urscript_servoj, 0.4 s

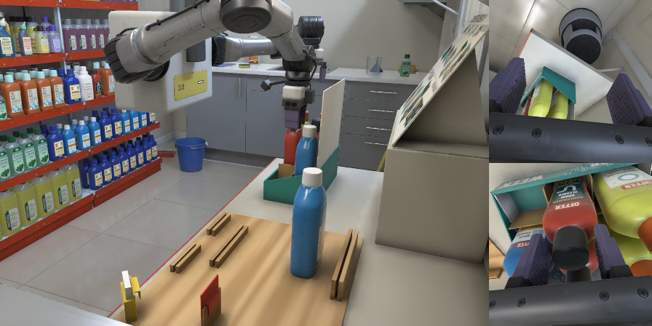R joints 113 15 -116 112 105 -65 90, 422 -9 191, 0 0 -100, 4 100 0, 52. L joints 86 71 -70 131 100 -103 -4, 370 320 268, 0 0 -100, 91 42 0, 94. Torso joints 363. Camera 716 -1134 461, -35 88 -32, 93 37 2
servoj([1.9805, 0.2661, -2.0206, 1.9604, 1.8393, -1.1288, 1.5792]) # right
rq_move(114) # right
servoj([1.5064, 1.2464, -1.2251, 2.2870, 1.7458, -1.7984, -0.0761]) # left
rq_move(0) # left
set_torso([0.363])

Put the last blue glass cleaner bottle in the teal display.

servoj([2.0036, 0.2792, -1.9959, 1.9595, 1.8713, -1.1569, 1.5628]) # right
